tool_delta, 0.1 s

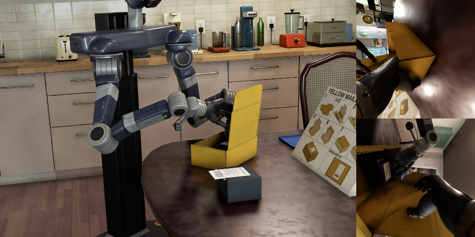R 187 462 1754, 83 53 -18, 33 -22 92, 64, tips 15 7 124, 21 87 126, 4 86 125, -13 87 121, -28 89 109. L 238 594 1874, 57 74 -35, 63 -12 77, 4, tips 15 -36 125, 22 -55 126, 4 -55 125, -13 -52 122, -28 -52 109. Base. Camera 1368, -1 24 97, 100 4 0

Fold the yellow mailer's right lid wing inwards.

R501499498500500500502t498498500i500500500m500501500r500500500l500500500 L504500505501500500496t506476491i499513495m500503499r501504498l500500500 B500500500
